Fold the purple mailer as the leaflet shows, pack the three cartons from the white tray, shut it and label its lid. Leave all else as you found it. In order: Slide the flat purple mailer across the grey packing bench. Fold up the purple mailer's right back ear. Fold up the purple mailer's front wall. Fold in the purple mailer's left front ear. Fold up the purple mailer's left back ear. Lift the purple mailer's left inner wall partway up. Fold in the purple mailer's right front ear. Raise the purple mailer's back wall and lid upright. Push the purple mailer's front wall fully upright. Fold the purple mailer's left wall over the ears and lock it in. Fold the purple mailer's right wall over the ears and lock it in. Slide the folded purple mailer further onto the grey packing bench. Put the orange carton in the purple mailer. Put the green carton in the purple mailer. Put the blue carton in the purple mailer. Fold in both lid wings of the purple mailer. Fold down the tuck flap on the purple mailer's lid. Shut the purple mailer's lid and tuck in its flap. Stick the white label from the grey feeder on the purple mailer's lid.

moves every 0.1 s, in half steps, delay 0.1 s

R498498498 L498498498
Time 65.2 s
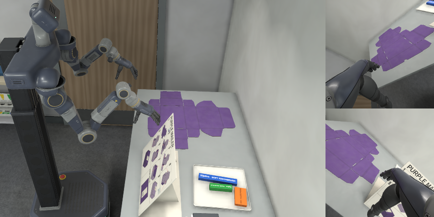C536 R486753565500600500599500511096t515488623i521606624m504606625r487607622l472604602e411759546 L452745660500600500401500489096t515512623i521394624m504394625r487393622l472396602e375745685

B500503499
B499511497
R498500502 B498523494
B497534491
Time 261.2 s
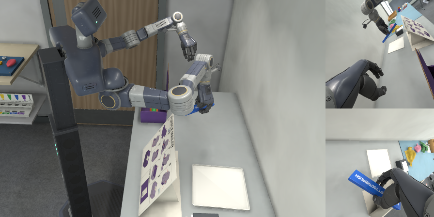C536 R549718553467591526554540426028t515523624i524566626m506566625r490542556l478542551e520666488 L544707658517598489456517588029t515475624i524431625m507431625r490460566l478460559e458685666

R393494515504478500500e499520490
R393504519504478498500e502512502
R396512529504478496500e506492516
R399520537502478496500e514488537
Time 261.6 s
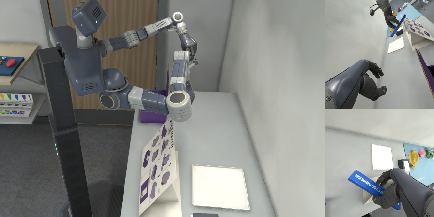C536 R526716556465591523567541438028t515523624i524566626m506566625r490542556l478542551e519668485 L544707658517598489456517588029t515475624i524431625m507431625r490460566l478460559e458685666

R406528546502478496500e520486556
R415536557501480494500e522474576
R426540566501480492500e522478598
R435542575499480492500e522498616
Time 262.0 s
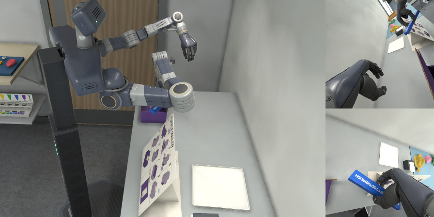C536 R505722566467593518578538450028t515523624i524566626m506566625r490542556l478542551e523664497 L544707658517598489456517588029t515475624i524431625m507431625r490460566l478460559e458685666

R448544582499482492500e515512625
R459546587499484490500e505520626
R467546590499484490500e494522619
R475546593501484492500e483526610
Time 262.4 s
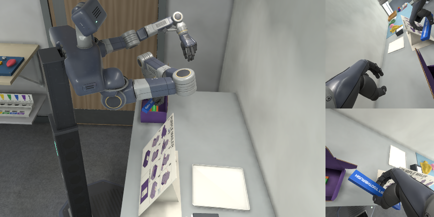C536 R494733584471595512587531462028t515523624i524566626m506566625r490542556l478542551e526665524 L544707658517598489456517588029t515475624i524431625m507431625r490460566l478460559e458685666

R484544594501484490500e478524599
R492542595499484490500e469522594
R498542595499486490500e465524586
R502542596499486488500e462526578
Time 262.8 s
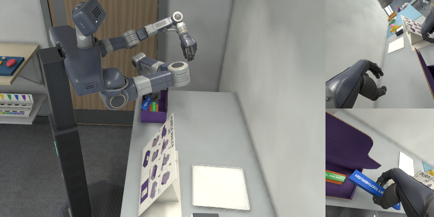C536 R491743605477597508593525472028t515523624i524566626m506566625r490542556l478542551e520670548 L544707658517598489456517588029t515475624i524431625m507431625r490460566l478460559e458685666

R506540596499486488500e456530577
R510538595501486488500e453526569
R514540595501484486500
R516540593498482484500
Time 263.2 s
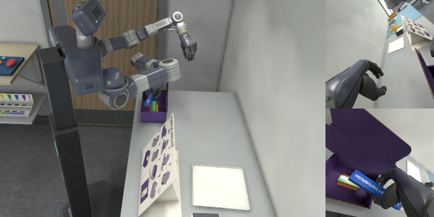C536 R492753627484599504597516482028t515523624i524566626m506566625r490542556l478542551e510676565 L544707658517598489456518588029t515475624i524431625m507431625r490460566l478460559e458685666

R514538579498482482500
R512538555498480482500
R509530531499484486500
R505512510
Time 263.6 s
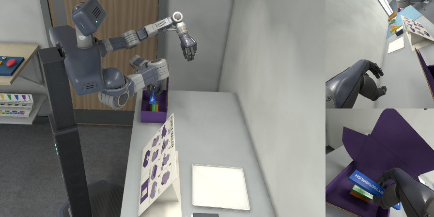C536 R495762645497600500600503497028t515523624i524566626m506566625r490542556l478542551e498683577 L544707658517598489456518588029t515475624i524431625m507431625r490460566l478460559e458685666

R502500498
R502496496502500498500
R500498498
hold
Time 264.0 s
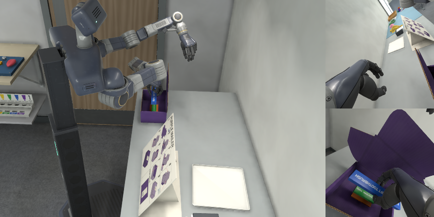C536 R496764646500600500600500500028t515523624i524566626m506566625r490542556l478542551e496685579 L544707658517598489456517588029t515475624i524431625m507431625r490460566l478460559e458685666

hold
hold
R500498496
R501498492t502509498m500496499r500501500
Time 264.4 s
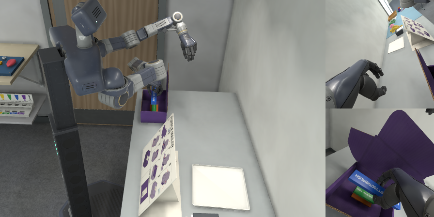C536 R496764646501600500600499500028t515523624i524566626m506566625r490542556l478542551e496685579 L544707658517598489456518588029t515475624i524431625m507431625r490460566l478460559e458685666

hold
hold
hold
R498528496e492514505
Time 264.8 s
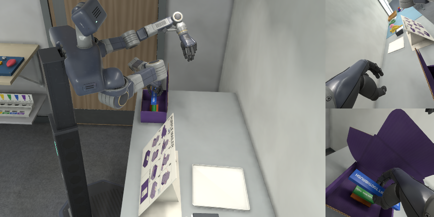C536 R496764646501600500600499500028t516523624i524566626m507566626r490543556l478542551e497685578 L544707658517598489456518588029t515475624i524431625m507431625r490460566l478460559e458685666

R498556496e486528505
R500562496e486536503
R500554496e484534506
R500546496
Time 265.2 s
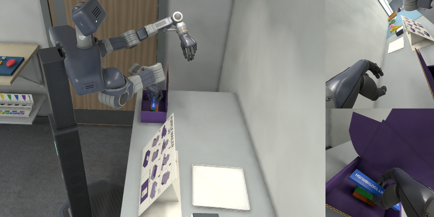C536 R496775646500600500600500500028t516523624i524566626m507566626r490543556l478542551e494689579 L544707658517598489456518588029t515475624i524431625m507431625r490460566l478460559e458685666

R500536498
R498528498
R498520496t500507499i499496499m500497499
R500510496t500502500i500499500m500499500
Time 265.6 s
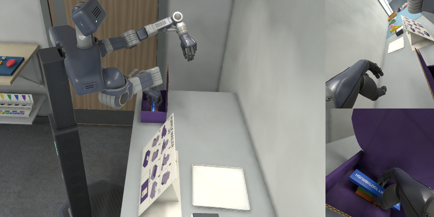C536 R496783646501600500600499500028t516523624i524566626m507566626r490543556l478542551e492695580 L544707658517598489456518588029t515475624i524431625m507431625r490460566l478460559e458685666

Rt500499500i500501500m500501500
Rt500498500i500502500m500502500
Rt500497500i500504500m500504500
Rt500496500i500505500m500505500
Ri500506500m500506500r500500503l500499504
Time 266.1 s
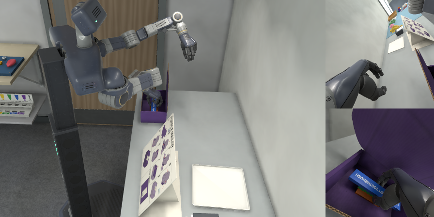C536 R496784645501600500600499500033t516521624i524568626m507568626r490543556l478542551e491696580 L544707658517598489456518588029t515475624i524431625m507431625r490460566l478460559e458685666

Rt499500500r500499504l500499503
Rr500498507l501498506
Rl500500503
Rr500500503l500500503
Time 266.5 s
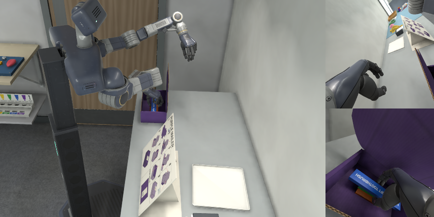C536 R496784645501600500600499500040t515519624i524574626m507574626r490541560l478540555e491696580 L544707658517598489456518588029t515475624i524431625m507431625r490460566l478460559e458685666

Rr500500502l500500502
Rr500500502
hold
Rl501500501
R498494498r500499501
R498474498
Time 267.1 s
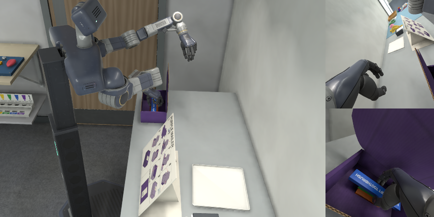C536 R496784646501600500600499500040t515519624i524574626m507574626r490541565l478540558e491696580 L544707658517598489456518588029t515475624i524431625m507431625r490460566l478460559e458685666

R498450496l500499501
R499426488e525452493
R494414477500498502500t500496500i500503500m500503500e536438482
R487420449500488502500t500495500i500505500m500505500e551436469
